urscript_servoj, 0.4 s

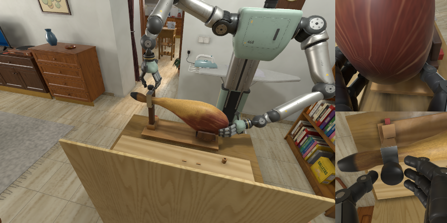R joints -29 119 0 93 -56 25 21, 448 -579 344, 1 2 -100, 5 100 2, 43, tips 0 -31 145, 23 29 146, 0 30 147, -23 29 146. L joints 38 25 -97 82 7 11 111, 442 -138 113, 24 -92 -31, -93 -13 -33, 83, tips 0 52 144, 23 -61 147, 0 -49 147, -23 -28 146. Torso joints 908. Base. Camera 1204 -298 746, -79 -18 -59, -25 97 4
servoj([-0.4979, 2.0855, -0.0011, 1.6257, -0.9715, 0.4313, 0.3712]) # right
rq_move(168) # right
set_thumb([0.000, -0.031, 0.145]) # right
set_index([0.023, 0.029, 0.146]) # right
set_middle([0.000, 0.030, 0.147]) # right
set_ring([-0.023, 0.029, 0.146]) # right
servoj([0.6644, 0.4442, -1.6884, 1.4246, 0.1189, 0.1836, 1.9338]) # left
rq_move(86) # left
set_thumb([0.000, 0.052, 0.144]) # left
set_index([0.023, -0.061, 0.147]) # left
set_middle([0.000, -0.049, 0.147]) # left
set_ring([-0.023, -0.028, 0.146]) # left
set_torso([0.908])
set_base([0.000, 0.000, 0.0000])

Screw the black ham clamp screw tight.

servoj([-0.5174, 2.2135, -0.1305, 1.6417, -0.7868, 0.5208, -0.4348]) # right
set_index([0.023, 0.029, 0.147]) # right
servoj([0.6637, 0.4444, -1.6880, 1.4282, 0.1214, 0.1812, 1.9329]) # left
rq_move(116) # left
set_thumb([0.000, 0.041, 0.144]) # left
set_index([0.023, -0.056, 0.148]) # left
set_middle([0.000, -0.044, 0.147]) # left
set_ring([-0.023, -0.027, 0.146]) # left
set_base([0.000, 0.000, -0.0001])
